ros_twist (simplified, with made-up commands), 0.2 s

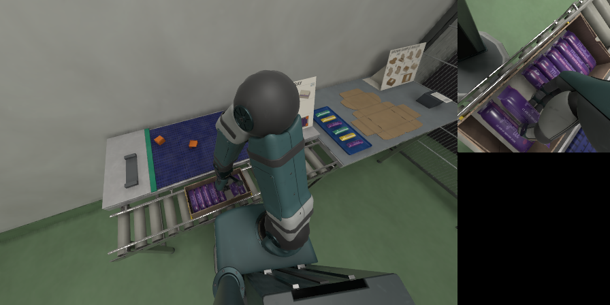R 303 116 882, 21 -56 -80, -24 76 -60, 29, tips 14 23 124, 20 67 125, 3 67 126. Base. Head -7 56. Camera 11 165 1607, 56 -7 -83, -12 -99 0

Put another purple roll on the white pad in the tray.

twist: {linear: {x: 0.000, y: 0.001, z: -0.042}, angular: {x: 0.00, y: 0.00, z: 0.00}}
gripper: {position: 0.014}
thumb: {thumb_x: 0.000, thumb_y: 0.000, thumb_z: 0.000}
index: {index_x: 0.000, index_y: 0.000, index_z: 0.000}
middle: {middle_x: 0.000, middle_y: 0.000, middle_z: 0.000}
cmd_vel: {linear: {x: 0.000, y: 0.000}, angular: {z: 0.00}}
head: {pan: 0.00, tilt: 0.00}
